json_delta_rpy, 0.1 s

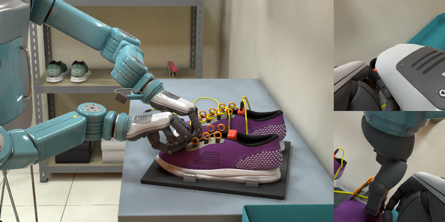R 588 -7 84, 67 23 -71, 73 -3 68, 0, tips 18 37 107, 19 53 108, 6 44 74. L 588 17 81, 27 -15 -95, -96 1 -27, 0, tips 18 -36 106, 20 -52 108, 7 -44 63. Base. Camera 834 -1166 555, -23 92 -31, 97 24 1

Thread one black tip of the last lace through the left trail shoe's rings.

{"right": {"grip": 0.01, "thumb": {"thumb_x": 0.0, "thumb_y": 1.2, "thumb_z": 0.1}}, "left": {"thumb": {"thumb_x": 0.9, "thumb_y": -0.3, "thumb_z": 1.1}, "index": {"index_x": 0.5, "index_y": 1.2, "index_z": -0.7}, "middle": {"middle_x": 0.0, "middle_y": -1.0, "middle_z": 0.1}}}
